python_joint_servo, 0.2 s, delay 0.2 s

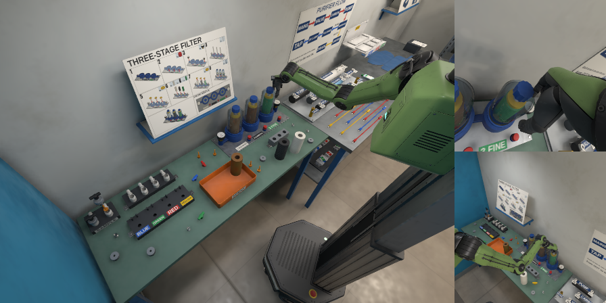R joints 24 31 71 -73 51, 562 -486 215, 0 0 -100, 53 -85 0, 35, tips 15 13 124, 13 83 125, 7 44 74, -10 40 66. Torso joints 936. Base. Camera 322 648 1010, 27 -58 -77, -89 -46 3
arm.servo_j([0.420, 0.536, 1.243, -1.276, 0.882])
arm.gripper.move(0.035)
arm.move_thumb(0.015, 0.013, 0.124)
arm.move_index(0.013, 0.083, 0.125)
arm.move_middle(0.007, 0.044, 0.074)
arm.move_ring(-0.010, 0.040, 0.066)
torso.move(0.936)
base.move(0.000, 0.000, 0.000)

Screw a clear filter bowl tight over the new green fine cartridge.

arm.servo_j([0.376, 0.521, 1.326, -1.309, 0.884])
arm.gripper.move(0.031)
arm.move_index(0.018, 0.074, 0.125)
